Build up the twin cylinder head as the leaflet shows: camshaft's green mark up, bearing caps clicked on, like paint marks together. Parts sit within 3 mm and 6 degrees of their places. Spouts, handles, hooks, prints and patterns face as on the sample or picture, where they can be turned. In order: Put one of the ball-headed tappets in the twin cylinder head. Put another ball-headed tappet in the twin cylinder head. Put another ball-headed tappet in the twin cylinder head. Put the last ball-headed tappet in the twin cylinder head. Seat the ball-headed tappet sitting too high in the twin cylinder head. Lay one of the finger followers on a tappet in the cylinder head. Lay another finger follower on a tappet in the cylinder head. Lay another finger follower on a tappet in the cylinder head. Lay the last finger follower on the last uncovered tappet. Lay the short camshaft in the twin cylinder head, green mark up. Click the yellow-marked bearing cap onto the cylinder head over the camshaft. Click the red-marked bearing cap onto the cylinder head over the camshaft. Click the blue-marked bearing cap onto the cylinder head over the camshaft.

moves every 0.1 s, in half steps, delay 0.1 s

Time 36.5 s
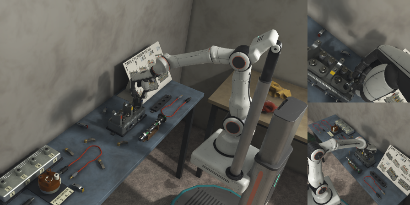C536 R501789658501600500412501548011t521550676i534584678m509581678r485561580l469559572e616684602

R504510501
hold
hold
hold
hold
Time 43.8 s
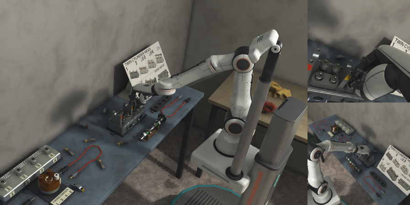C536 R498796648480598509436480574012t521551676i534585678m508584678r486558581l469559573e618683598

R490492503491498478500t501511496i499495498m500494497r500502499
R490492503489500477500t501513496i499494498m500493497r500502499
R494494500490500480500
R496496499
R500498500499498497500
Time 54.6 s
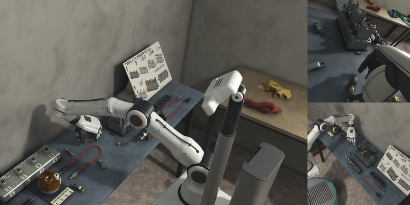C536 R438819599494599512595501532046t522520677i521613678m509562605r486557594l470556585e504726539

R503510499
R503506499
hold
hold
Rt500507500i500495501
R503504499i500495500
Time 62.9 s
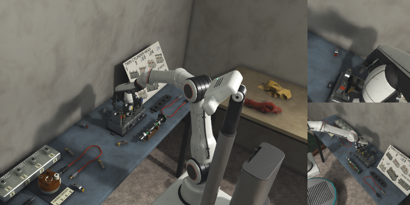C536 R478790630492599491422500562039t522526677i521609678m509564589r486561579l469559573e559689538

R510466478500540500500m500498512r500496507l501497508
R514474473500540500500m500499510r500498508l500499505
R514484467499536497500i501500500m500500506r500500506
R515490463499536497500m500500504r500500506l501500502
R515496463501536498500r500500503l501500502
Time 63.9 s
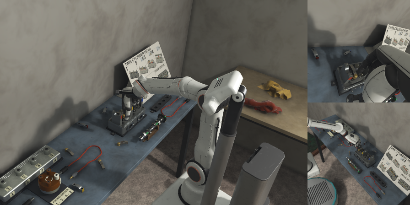C536 R484784614487599497482500598046t522520677i522613678m509561605r486557594l469556584e570683516

R510524453499550497500l501500500
R509530450499556497500
R505538449499560497500
R500540451499560497500
R494546458497558497500
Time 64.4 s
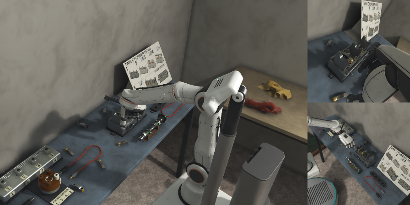C536 R486791602486599504533500595046t522520677i522613678m509561605r486557594l470556584e568683515

R488552462497560497500
R481554470496560499500
R478554478498558499500
R480556484498558499500
R482554490496554499500
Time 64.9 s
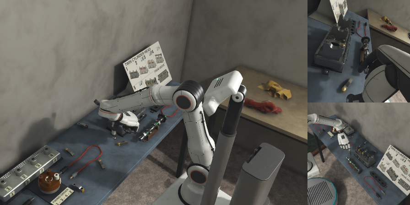C536 R481804594490599511578501562046t522520677i522613678m509561605r486557594l470556584e547688523

R489534494496534499500
R498512499
R504500499499500502500
hold
hold
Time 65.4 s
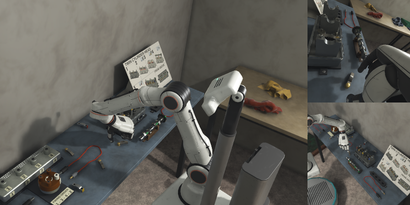C536 R480811593493599512589501545046t522520677i522613678m509561605r486557594l470556584e536694529

R508514513
R517528525500502500500
R517540525
R513542517t500503500i500497500
R508536507t500505500i500495500
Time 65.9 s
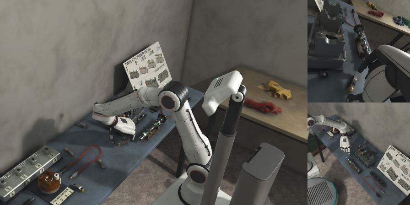C536 R482818598493599511590501544046t522520677i522613678m509561605r486557594l470556584e534695532

R504522501t500505500
R502510501t500505500i500495500
Rt500504500i500496500
Rt500504500i500496500
R503504499t500505500i500496500
Rt500501500i500500501
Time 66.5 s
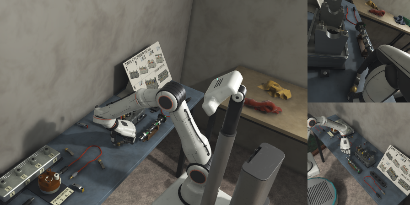C536 R482822599493599512590501544037t522526677i521608678m509561605r486557594l470556584e532697533

Rt500504499i500496500m500500499r500500498l500500499
R503500499499498502500t500508499i501492499m500500496r500500496l500500496
R506482500499486502500t501510498i501490498m500499495r500500496l501500496
R512458502499472502500m500500495r500500496l501501496
R519440507499458502500t501511499i501490499m500500495r500500496l501501496
R525438513499446502500m500500495r500500496
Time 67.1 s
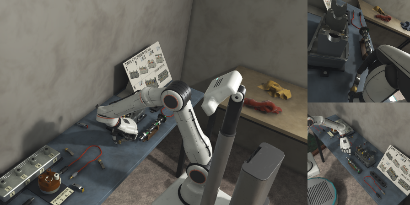C536 R484816599491599510582502557034t522528676i522606678m509561599r486557589l470556579e537694531

R526440522500442500500m500500496r500501496l500501497
R522442527500442500500m500500496r500501496l500501497
R518444534500442500500m500500496r499501496l500501497
R514448539502442501500m500501496r499501496l500501497
R507450545502442501500
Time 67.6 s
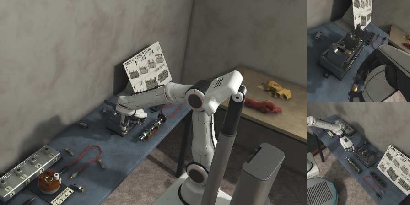C536 R489801606487599503539502592034t522529677i522607678m509561592r486558583l470558574e559685521

R502454547502444501500m500502498r500502498l500501498
R499462546501448503500
R497468544501454503500
R496472541501458503500m500501499r499502499
R495476539501464503500
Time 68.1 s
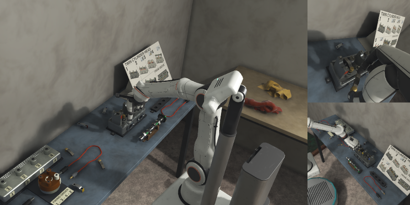C536 R489791617487599497491502600035t522529677i522607678m509563590r486560580l469559572e568683518

R493480538501466503500
R492484535499468502500
R492486535499468502500
R489490537501466503500
R489492537501466503500
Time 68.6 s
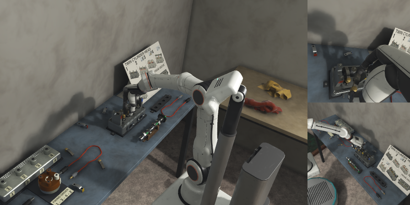C536 R487786627489599493458502591035t522529677i522607678m509564589r485561580l469559572e566684523

R487496536499466502500
R485504537499462504500
R484514541499460504500
R486526535499456504500
R488542523499450502500
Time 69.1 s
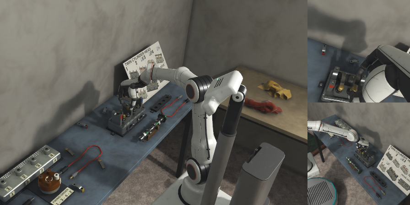C536 R483788638493599490429502570035t522529677i522607678m509564589r485561580l469559572e561688537

R492538512499460504500
R495518502499484504500
R499500497
hold
hold
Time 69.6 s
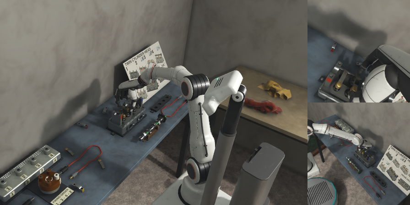C536 R482793640494599488415501553035t522529677i522607678m509564589r485561580l469559572e558693548

R501500498
hold
R501500496
hold
hold
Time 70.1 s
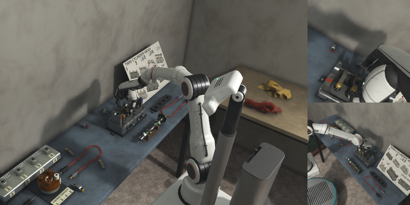C536 R482794640494599488415501553035t522529677i522607678m509564589r485561580l469559572e558693548

R501500498
R501506496502502501500
R505512493504504499500
R505512493
R501512496
R500508500
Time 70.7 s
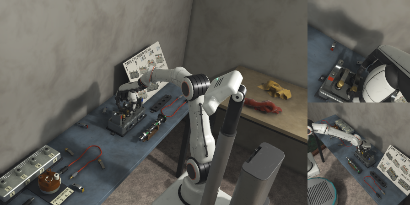C536 R482796639494599490416501555035t522529677i522607678m509564589r485561580l469559572e558692547

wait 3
Rt500505499i500494499
Rt500501500i500499500
R501498498t500499500i500501500
Rt500499500i500502500
Rt500498500i500502500
R501492498t500497500i500503500
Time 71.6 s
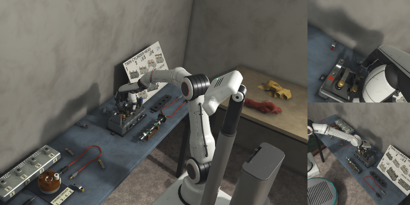C536 R482798639494599490416500554038t521527677i521609678m509564589r485561580l469559572e558692547

R501466496500496500500t500493500i500505500m500498506r500497504l501498505
R499436491500490500500t500504500i500497500m500498517r501496514l501496513
R493426466503480499500t500512500i500489500
R483436435503470499500t500514500i500488500
R475462409503464499500t500513500i500488500m500500502
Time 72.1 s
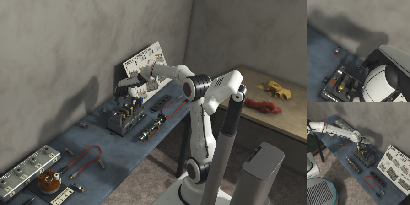C536 R481785634495599491411500545030t521531677i521604678m509562605r486557593l470555584e559690543

R473488395503462499500t500505500i500487500
R473508391503462499500t500504500i500494500
R473516391503462499500t500503500i500494500
R471524390503462499500t500505499i500496499m500500499l501500499
R472528393500464500500t500502500i500497500m499500500l501500500
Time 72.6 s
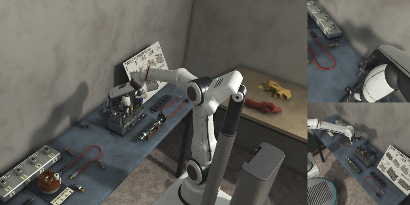C536 R474784607500600495401500512014t521541677i522592678m509562605r486557593l470555585e561686532

R472532393500464500500
R473534395502462501500m500500501
R476540394501462503500
R476544398501464503500
R475552402501464503500
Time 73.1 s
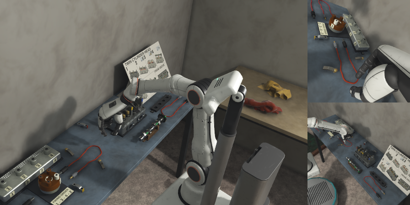C536 R466794578501600498403501477012t521542677i522590678m509561606r486557593l470555585e561685526

R478558412501464503500
R485564433499468502500
R492558461499476502500
R500536483499486502500
R502512494
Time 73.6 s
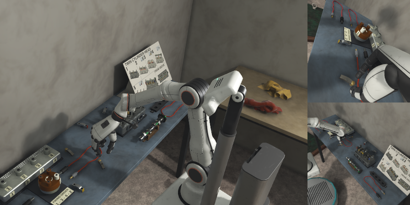C536 R462809561501600501413501451012t521542677i522590678m509562606r486557594l470555585e554687527

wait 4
R502498501
hold
hold
hold
R495514490
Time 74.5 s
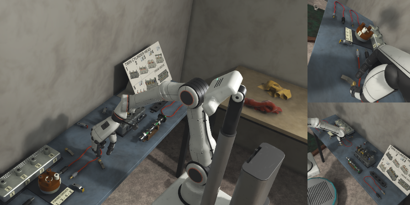C536 R462810561500600500413500450012t521542677i522590678m509562606r486557593l470555585e553687528

R490530480
R490540480
R496540488t500504500i500496500
R500534494t500507500i500494500
R501522498499502502500i501494500
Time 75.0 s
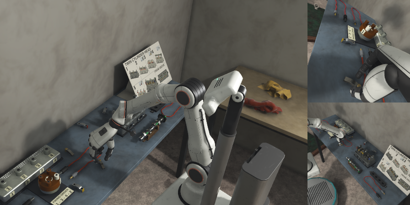C536 R459818557500600500413501450011t521543677i522589679m509562606r486557593l470555585e549689530

R503510499t500506500i501493500
Rt500506500i501494500
Rt500506500
Rt500506498i500494498m500500499l500500499
Rt501511496i502488496m500500496r500500496l500500497
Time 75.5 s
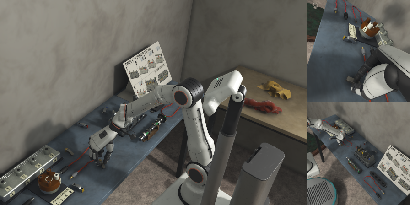C536 R459821557500600500413500451000t521551678i523582679m509562606r486557593l470555585e548689531

Rt502515494i503483494m500499495l501500496
R500496500500502500500m500500495r500500496l501501496
R500478500500512500500t501517495i502483494m500500495r500500496l501501496
R503460499500526500500m500500495r499500496l501501496
R504450499500542500500t502516495m500500496r499501496l500501497
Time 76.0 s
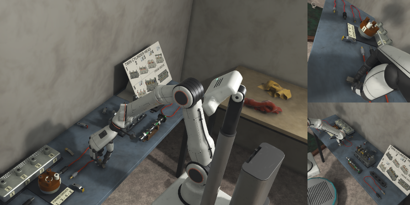C536 R459820557500600500411500454000t521552677i523581679m509562599r486557588l471556580e549689530

R504452499500552500500m500500496r500501496l500501497
R503454499500552500500m500500496r500501496l500501497
R503456499502548501500m500500496r500501496l500501497
R504462501503542499500m500501496
R506468502503536499500r499502498l500501498
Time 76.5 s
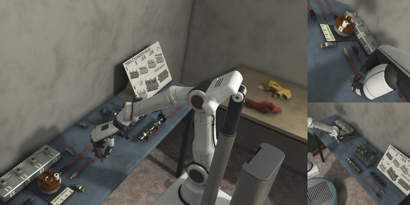C536 R460807557500600499400500497000t521552677i523581679m509562593r486558582l470558574e563684518

R504472501502532501500
R504474499500530500500m500501498r499502499l500501499
R504474499500530500500
R506476502501528498500
R506476502501528498500
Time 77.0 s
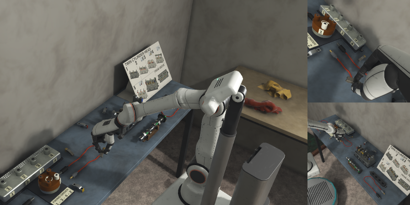C536 R461800557499600499404500528000t521552677i523581679m509564589r485560580l469559572e572683512

R508476503501528498500
R512478502500530500500
R518482504500532500500
R523484508501536498500
R525492509501538498500
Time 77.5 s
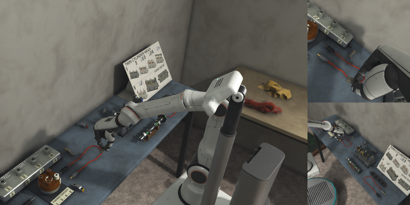C536 R463794558499600499416500554000t521552677i523581679m509564589r485560580l469559572e578683508

R526508509501540498500
R526522509501544498500
R525532509501550498500
R525540509501556496500
R521544507501558496500
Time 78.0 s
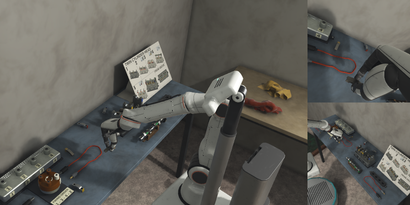C536 R469797560499600499443500582000t521552677i523581679m509564589r485560580l469559572e579683509

R515546505501558498500
R514550503501560498500
R510550501501560496500
R506550500501558496500
R504548501501556498500
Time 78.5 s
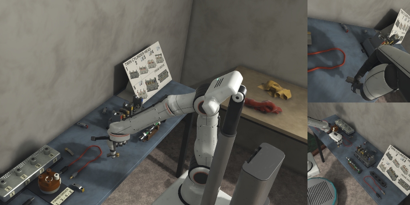C536 R473809562499600500495500600000t521552677i523581679m509564589r485560580l469559572e561684513

R504534499501538498500
hold
hold
R504498501
R504498501498500499500
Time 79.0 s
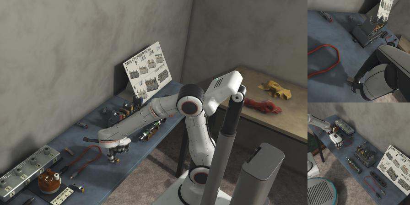C536 R473816562500600501522499597000t521552677i523581679m509564589r485560580l469559572e549686515

hold
R502504501500502500500
R499516504502506501500
R499522504504506501500
R501520503
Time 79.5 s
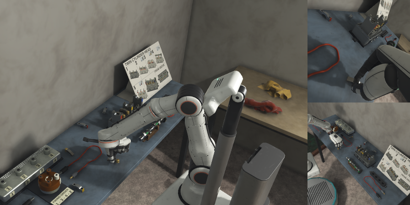C536 R473818562500600501524499597000t521552677i523581679m509564589r485560580l469559572e547687515

R502512501
hold
hold
Rt502514496i502485495
R502496501t501506498i501494498
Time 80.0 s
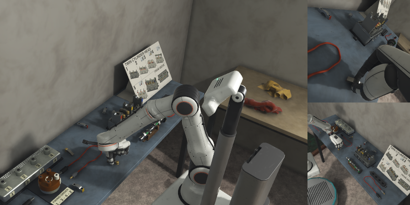C536 R473821563500600502525498597000t521552677i523581679m509564589r485560580l469559572e545688515

Rt500499500i500501500
Rt500499500i500501500
Rt500499500i500502500
Rt500498500
Rt500496500i499505500m500500501r500500501l500500501
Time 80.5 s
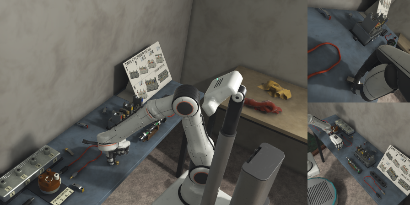C536 R473821563500600502525498597003t521549677i523583679m509564589r485560580l469559572e545688515

R504494501t501492499i499508499m500500503r501497504l500499502
R504472499t501495500m500498510r500497508l501497507
R510446497t501500500i500500499m500499506r500499506l501498504
R525426488500498500500t500497500i500503500m499499509r500499504l501498507
R543426481500492500500t500492500i500508500m499500508r500500503l501499506
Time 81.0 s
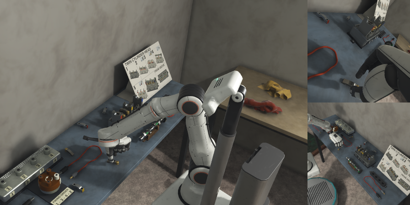C536 R474813562500600502525498597011t522544677i522590678m509562597r486558587l469557578e549686514

R539442484499472502500t499485500i499514500r500500503
R526464492499454504500t500483500i499516500r500500503
R520474497499446504500t500484500i499515500m500500502r500500503l501500501
R518474496497446503500r500500503
R516472497496446505500t500495500
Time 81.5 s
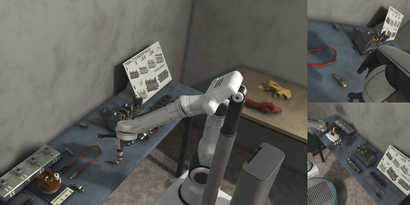C536 R482801559497600501490499600042t521522677i521611678m509562605r486557592l470556584e576683510

R513472500498446506500
R510474501496450505500
R505474504496456505500
R500478506497460503500
R497484508497466503500
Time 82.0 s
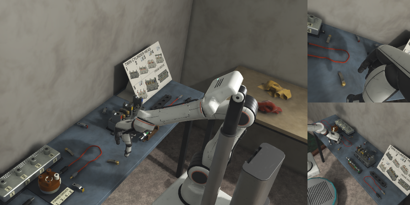C536 R484794558494600496446500584046t521520677i521613678m509562606r486557593l470556584e595685502

R494490511497470503500
R494492511497472503500
R494496511497472501500
R492502510497472501500
R493508508497472501500
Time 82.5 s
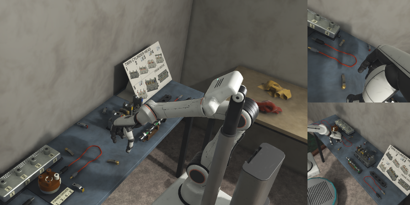C536 R483792561495600492424502565046t521520677i521613678m509562606r486557593l470556584e594685498

R493512508497472503500
R494514506497470503500
R494516506497468501500
R494516504497468501500
R494522506497468503500
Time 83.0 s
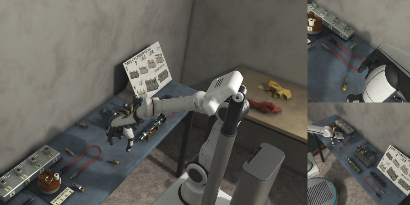C536 R481795562497599489409502541046t521520677i521613678m509562606r486557593l470556584e585684501

R493542508495470502500
R494560506496476501500
R494564504498486499500
R499552502
R503528499
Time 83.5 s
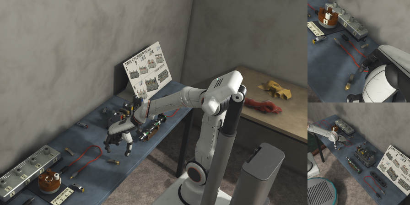C536 R478809564500599486402503521046t521520677i521613678m509562606r486557593l470556584e572683513

R503508499
hold
hold
R489512496501500503500
R475528493501498503500
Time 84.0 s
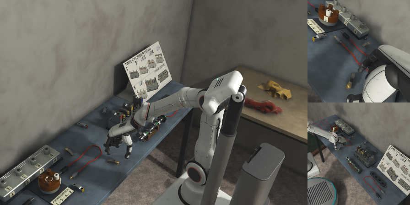C536 R478811564499599486402502521046t521520677i521613678m509562606r486557593l470556584e570683515

R475542493
R482542496499496502500t500505500i500497500
R494534498t500508500i500495500
R500522500
R503512499t500505500i500495500
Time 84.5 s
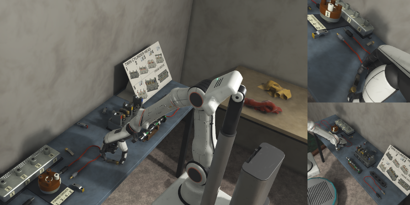C536 R473821562499599486402502519039t521525677i521609678m509562606r486557593l470556584e562684522

R502502501502500501500t500504500i500495500
Rt500502500i500498500m500500499
Rt500505499i501494499m500500496r500500498l500500498
R503502499t500509498i501491499m500499495r500500496l501500496
Rm500500495r500500496
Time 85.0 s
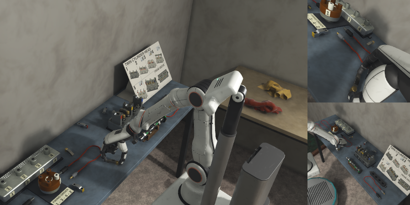C536 R473822563498599487402501519036t521528677i521607678m509562603r486557592l470556583e561684522

R503498499t501510499i501490499m500500495r500500496l501501496
R506476502500502500500m500500496r500500496l501501496
R509450510500504500500i501489499m500500496r500501496
R522430529500506500500m500500496r500501496l500501497
R534424548500508500500m500500496r500501496l500501497
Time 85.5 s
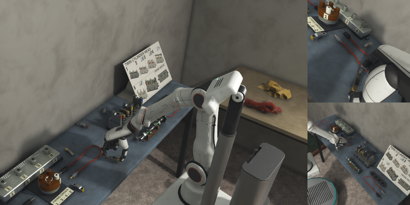C536 R475815564498599487402500521035t522528677i521607678m509562596r486557585l470557577e565684519

R541426565498510499500m500500496r499501496l500501497
R542434574499510497500m500501496r499501497l500501497
R539440582499510497500
R536446585501510498500m500502498r500502498l500501499
R531450592501510498500
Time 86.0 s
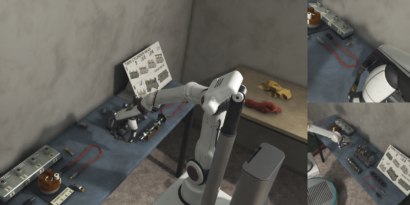C536 R485797583496599487405500530035t522528677i521606678m509563590r486559581l469559573e572683513

R526454594501510498500
R521460596501508498500
R519462598501508498500
R514466598500510500500
R511468601502510501500
